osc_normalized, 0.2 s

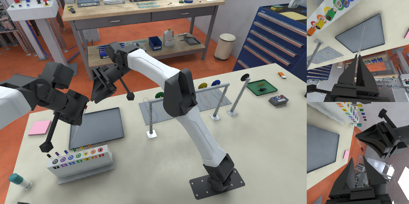R 399 88 205, -29 88 -37, -42 23 88, 28. L 331 159 168, 42 -22 -88, 60 79 9, 6. Camera -82 -20 647, 68 -17 -72, -24 -97 0

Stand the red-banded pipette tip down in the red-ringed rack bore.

[-0.026, 0.012, 0.040, -0.024, -0.087, 0.002, 0.24, -0.016, 0.002, 0.037, -0.036, -0.069, -0.042, 0.88]
